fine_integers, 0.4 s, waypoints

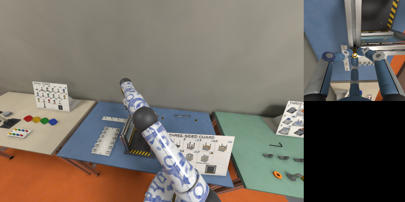R 525 410 258, -1 0 -100, -85 52 0, 10, tips 0 -12 146, 12 6 146, -11 8 147. Base. Camera 22 165 853, 73 12 -67, 16 -99 0
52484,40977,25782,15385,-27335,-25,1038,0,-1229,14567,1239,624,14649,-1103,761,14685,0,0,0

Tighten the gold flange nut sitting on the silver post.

52428,40785,25800,1895,-31366,57,0,0,-129,13967,-361,-176,13649,597,-439,13585,4,-46,-1
